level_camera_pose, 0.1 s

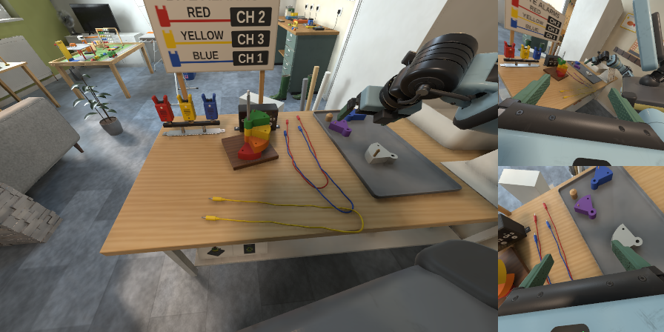R 326 249 428, 11 79 61, 98 1 -18, 110. L -358 91 5, 73 7 68, 67 -23 -70, 110. Base. Head -15 46. Camera 420, 0 72 69, 100 0 0
R581562357511579561598501482110 L410523251573507568567477430110 B500500500 E500500

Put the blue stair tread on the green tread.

R594564362505578562600501491110 E499500
